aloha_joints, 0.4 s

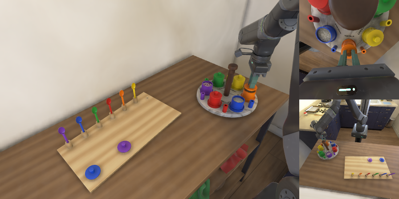R joints 38 50 70 0 60 96, 479 -417 102, 0 0 -100, 72 -69 0, 14. Torso joints 503. Base. Camera 99 313 631, 68 -36 -64, -52 -85 -7
[0.670, 0.874, 1.214, -0.002, 1.053, 1.668, 0.13, 0.503, 0.000, 0.000, 0.000]

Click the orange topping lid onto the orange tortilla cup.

[0.672, 0.891, 1.224, -0.002, 1.026, 1.667, 0.00, 0.503, 0.000, 0.000, 0.000]
